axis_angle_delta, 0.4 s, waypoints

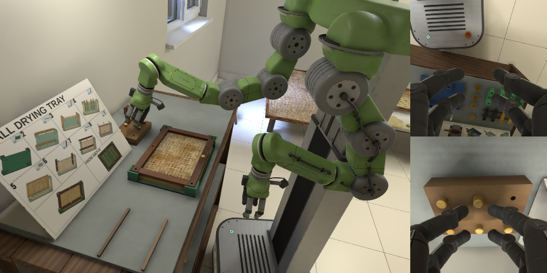R 635 -149 80, 30 -8 -95, 26 97 0, 23, tips 18 -19 146, 18 19 147, -18 20 147, -18 -19 147. L 193 191 -10, 0 0 -100, 7 100 0, 35, tips 19 25 146, 18 -25 147, -18 -25 147, -18 25 147. Base. Camera 410 785 665, -6 -83 -56, -100 0 10

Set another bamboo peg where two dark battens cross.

right position: 0.0 0.0 -1.7; rotation: 0.05 0.04 1.00 0.5; gripper: 1.9; thumb: 0.0 0.2 0.0; index: 0.0 -0.4 0.0; middle: 0.0 -0.3 0.0; ring: 0.0 0.3 0.0
left position: 0.0 0.0 0.0; gripper: 3.5; thumb: 0.0 -0.1 0.0; index: 0.0 0.0 0.0; middle: 0.0 0.0 0.0; ring: 0.0 0.0 0.0
